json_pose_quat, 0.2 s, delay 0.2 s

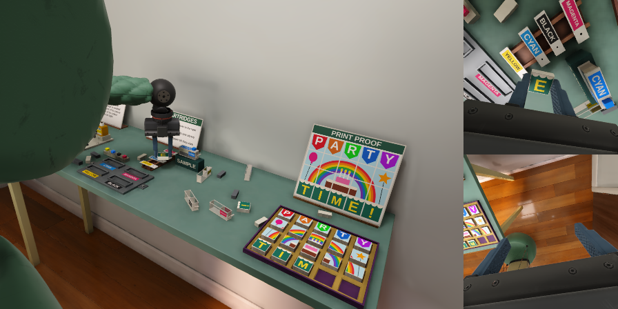R 697 -507 294, 0 0 -100, 0 -100 0, 110. L 745 451 62, 0 0 -100, 68 -73 0, 35. Base. Camera 56 -213 511, 79 45 -42, 52 -85 7
{"right": {"position": [0.697, -0.507, 0.294], "rotation": [0.001, -1.000, 0.000, 0.001], "gripper": 0.110}, "left": {"position": [0.745, 0.451, 0.062], "rotation": [0.001, -0.930, -0.367, -0.001], "gripper": 0.035}, "base": [0.000, 0.000, 0.000]}

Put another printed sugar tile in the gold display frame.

{"right": {"rotation": [0.002, -1.000, 0.000, 0.001]}, "left": {"position": [0.719, 0.348, 0.064], "rotation": [0.000, -0.951, -0.310, 0.003], "gripper": 0.031}}
